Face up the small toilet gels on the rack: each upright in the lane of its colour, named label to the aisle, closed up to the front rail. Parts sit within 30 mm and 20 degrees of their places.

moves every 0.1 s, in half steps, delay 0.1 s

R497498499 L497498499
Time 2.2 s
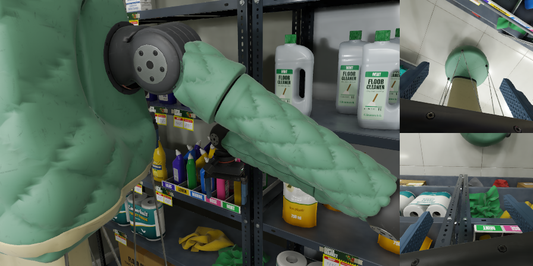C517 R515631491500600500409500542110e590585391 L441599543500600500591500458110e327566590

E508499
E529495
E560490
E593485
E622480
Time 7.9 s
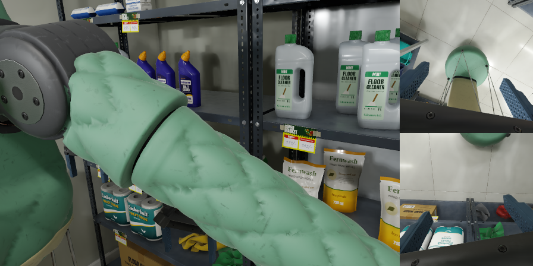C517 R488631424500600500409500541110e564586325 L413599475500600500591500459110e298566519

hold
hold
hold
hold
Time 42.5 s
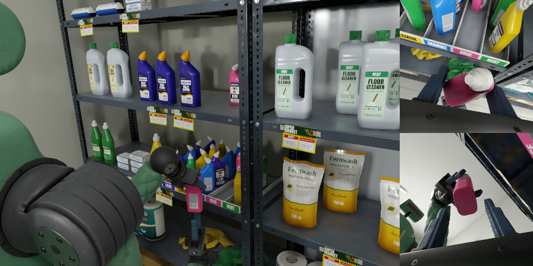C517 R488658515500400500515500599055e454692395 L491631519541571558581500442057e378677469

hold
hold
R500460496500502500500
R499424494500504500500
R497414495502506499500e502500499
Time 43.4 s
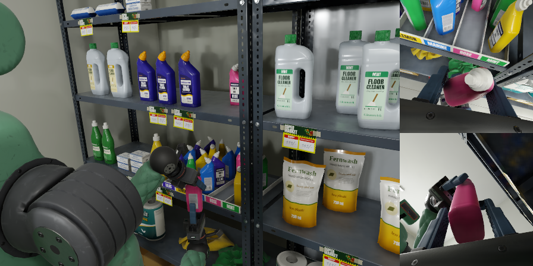C517 R488641514500400499519499598055e457693392 L491631519541570558581500442057e378677469

R497496499500500500460
R497496499500500500460
R497496499500500500460
R499498498500500500460
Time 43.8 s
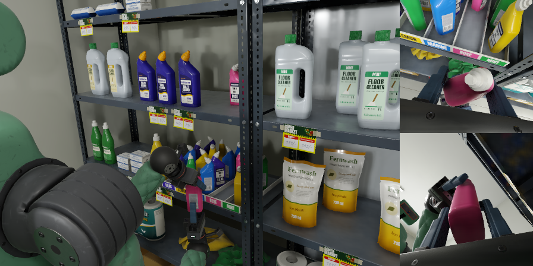C517 R488641514500400500519500598039e457693392 L491631519541570558581500442057e378677469

R499498498500500500490
R499498498500500500490
R498496496500500500490 L497496499500500500521
hold
hold
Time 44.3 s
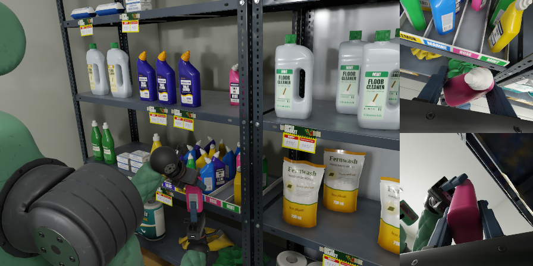C517 R488641514500400500518500598036e457693391 L491631519541571557581500441056e378677469

hold
L499498498
hold
R497496499502498499500
R497496499502480499500 L499496498503500496500
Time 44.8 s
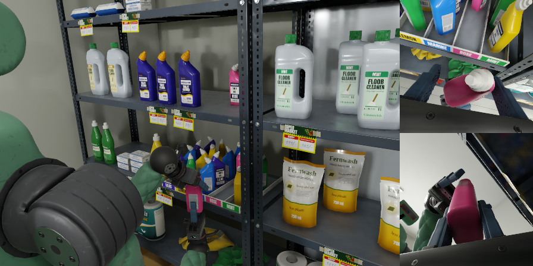C517 R488641514500400500518500598036e457693391 L491631519541571558581500441077e378677469

R500496500500456500500 L499496498508502494500
R499496498500428500500 L499496498513502491500
R499496498499410498500 L500492500516502487500
R499496498499400498500e597490493 L502492499517504485500
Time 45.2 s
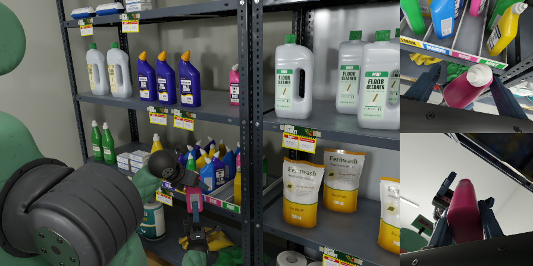C517 R488641514500400499480499598036e464693390 L491630519545564562580500441077e375678468

R499496498499398498500 L502494499518504486500
R499494498500396500500 L500494500518504486500
R497496499500398500500 L500492500518504486500
R497494499501398497500 L497494499514504488500
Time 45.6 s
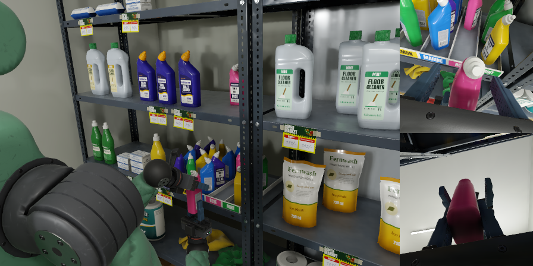C517 R488641514501400500417500556036e483691388 L491629519553551568579500438077e368681467

R497496499501400497500e586472515 L497494499512502492500
R499496498499396498500
R499496498500398500500 L499496498
R497494499500398500500
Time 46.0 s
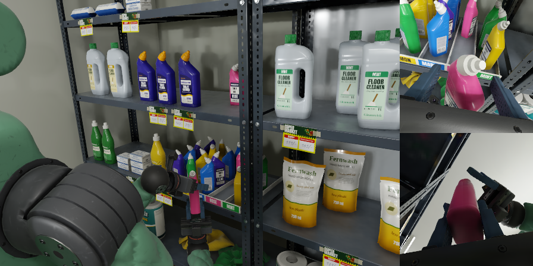C517 R488641514500400500400500494036e501686389 L491629519556544570578500437077e363682466

R497494499502400499500e566462525
R496496497501420497500
R497494499499440498500
R497494499500468500500
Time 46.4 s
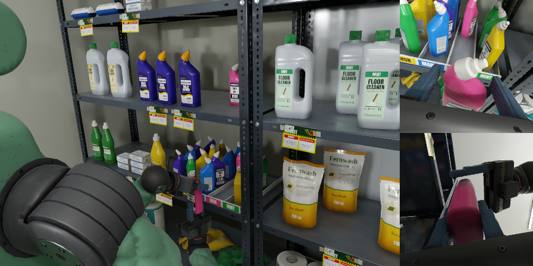C517 R488641514500400500431500428036e515679392 L492629519556544570578500437077e363682466

hold
hold
R497496499 L497496499499500498460
L497496499500500500460
L497498499500500500460
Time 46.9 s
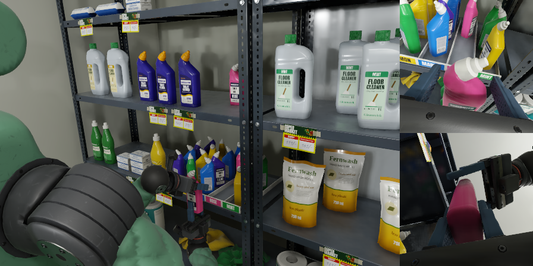C517 R488641514500400500437500422036e517678393 L491629519556544570578500437077e363682465

L497498499500500500460
L497498499500500500460
L497496499500500500490
R497494499500500500519 L497498499500500500490
L497498499500500500490
